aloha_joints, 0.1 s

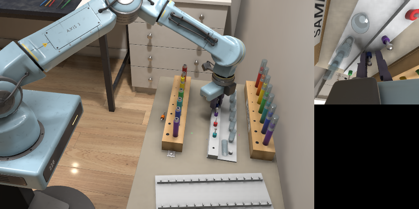R joints -49 68 -52 73 33 76 13, 638 261 33, -1 0 -100, -68 -74 1, 20. Torso joints 506. Camera 546 -500 684, -11 74 -67, 99 15 1
[-0.858, 1.195, -0.915, 1.268, 0.578, 1.332, 0.233, 0.27, 0.506]

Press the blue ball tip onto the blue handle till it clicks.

[-0.858, 1.194, -0.915, 1.270, 0.578, 1.330, 0.232, 0.27, 0.506]
